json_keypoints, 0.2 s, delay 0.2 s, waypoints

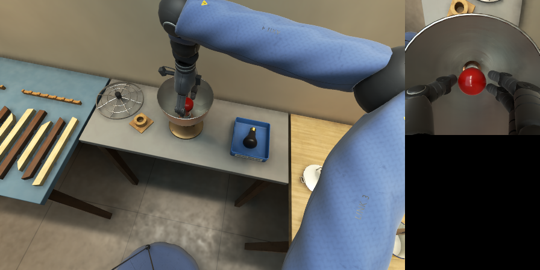R 743 -3 153, 0 1 -100, 100 -6 0, 63, tips 0 -44 177, 15 42 178, -15 41 178. Base. Camera 289 -118 779, 47 4 -88, 19 -98 6
{"arm": {"points": [742.4, -4.0, 273.0, 701.0, -0.6, 152.9, 784.2, -6.0, 153.1], "thumb": [0.0, -44.2, 177.1], "index": [15.2, 41.9, 178.3], "middle": [-15.2, 41.4, 177.9]}, "base": [0.0, 0.0, 0.000]}

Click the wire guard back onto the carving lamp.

{"arm": {"points": [743.2, -3.7, 295.2, 702.0, -0.7, 175.1, 785.1, -5.9, 175.3], "thumb": [0.0, -43.5, 177.1], "index": [15.2, 42.7, 178.4], "middle": [-15.2, 42.0, 177.9]}, "base": [0.0, 0.1, 0.000]}
